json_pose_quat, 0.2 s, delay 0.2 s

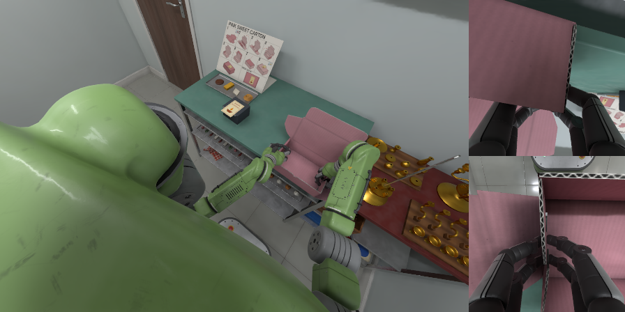R 535 -112 822, 1 0 -100, -2 100 0, 0, tips 18 -8 146, 18 5 146, -18 6 145, -18 -7 145. L 534 124 868, 86 1 -50, -11 98 -17, 5, tips 18 12 146, 18 -9 144, -18 -11 143, -18 2 142. Base. Camera 79 42 1509, 38 31 -87, 64 -77 0
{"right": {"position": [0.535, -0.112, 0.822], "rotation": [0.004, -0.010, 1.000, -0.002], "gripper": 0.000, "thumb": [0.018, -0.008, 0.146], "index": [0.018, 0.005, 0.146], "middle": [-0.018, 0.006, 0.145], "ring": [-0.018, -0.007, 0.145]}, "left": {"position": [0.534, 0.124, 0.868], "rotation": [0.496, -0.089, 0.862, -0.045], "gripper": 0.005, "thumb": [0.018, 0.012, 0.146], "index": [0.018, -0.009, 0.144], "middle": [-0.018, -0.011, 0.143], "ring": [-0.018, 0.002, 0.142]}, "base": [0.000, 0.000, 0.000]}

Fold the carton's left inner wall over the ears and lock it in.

{"right": {"position": [0.535, -0.111, 0.821], "rotation": [0.001, -0.011, 1.000, -0.001], "thumb": [0.018, 0.008, 0.138], "index": [0.019, -0.017, 0.134], "middle": [-0.017, -0.019, 0.131], "ring": [-0.018, 0.020, 0.129]}, "left": {"position": [0.532, 0.124, 0.842], "rotation": [0.483, -0.091, 0.870, -0.043], "gripper": 0.000, "thumb": [0.018, 0.004, 0.143], "index": [0.018, -0.001, 0.142], "middle": [-0.018, -0.006, 0.142], "ring": [-0.018, -0.002, 0.141]}}
